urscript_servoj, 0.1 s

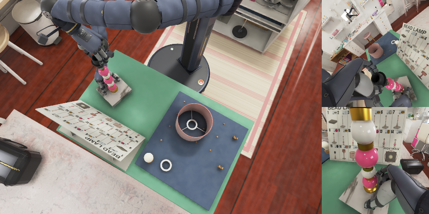R joints 55 23 -95 74 39 -16 77, 552 42 43, -13 57 -81, 97 23 0, 59, tips 16 -4 124, 15 97 126, 6 43 75, -10 41 66, -22 39 59. L joints 106 -3 -115 58 110 -115 168, 549 56 354, 0 1 -100, 42 -91 0, 41, tips 15 -19 124, 23 -75 125, 6 -74 126, -10 -40 66, -21 -39 60. Torso joints 742. Base. Camera 602 554 1081, -18 -24 -95, -80 60 0
servoj([0.9521, 0.3928, -1.6580, 1.2854, 0.6744, -0.2841, 1.3488]) # right
rq_move(98) # right
set_thumb([0.016, -0.004, 0.124]) # right
set_index([0.015, 0.097, 0.126]) # right
set_middle([0.006, 0.043, 0.075]) # right
set_ring([-0.010, 0.041, 0.066]) # right
set_little([-0.022, 0.039, 0.059]) # right
servoj([1.8583, -0.0455, -2.0022, 1.0190, 1.9282, -2.0049, 2.9381]) # left
rq_move(147) # left
set_thumb([0.015, -0.019, 0.124]) # left
set_index([0.023, -0.075, 0.125]) # left
set_middle([0.006, -0.074, 0.126]) # left
set_ring([-0.010, -0.040, 0.066]) # left
set_little([-0.021, -0.039, 0.060]) # left
set_torso([0.742])
set_base([0.000, 0.000, 0.0000])

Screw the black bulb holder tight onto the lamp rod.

servoj([0.9356, 0.3834, -1.6634, 1.2569, 0.6633, -0.2714, 1.3417]) # right
rq_move(104) # right
set_thumb([0.004, -0.002, 0.124]) # right
set_index([0.013, 0.095, 0.126]) # right
set_little([-0.021, 0.039, 0.059]) # right
servoj([1.8549, -0.0470, -2.0039, 1.0086, 1.9241, -2.0030, 2.9258]) # left
rq_move(148) # left
set_thumb([0.016, -0.019, 0.124]) # left
set_ring([-0.010, -0.040, 0.065]) # left
set_base([0.000, 0.000, -0.0004])
